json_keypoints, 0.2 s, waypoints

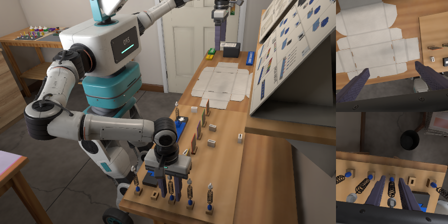R 473 -401 48, -1 0 -100, -100 -2 1, 37. L 466 362 284, 0 0 -100, 0 -100 0, 128. Base. Camera 692 -838 700, -35 75 -56, 93 37 -8
{"right": {"points": [474.1, -400.5, 167.6, 501.8, -400.3, 47.5, 445.1, -401.4, 47.8]}, "left": {"points": [466.2, 362.6, 403.8, 466.4, 288.4, 283.9, 466.1, 436.4, 283.7]}, "base": [0.0, 0.0, 0.000]}

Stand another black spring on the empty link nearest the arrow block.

{"right": {"points": [474.1, -400.4, 159.5, 502.1, -400.1, 39.4, 445.4, -401.3, 39.6]}, "left": {"points": [466.2, 362.3, 403.9, 466.4, 288.1, 284.0, 466.1, 436.1, 283.8]}}
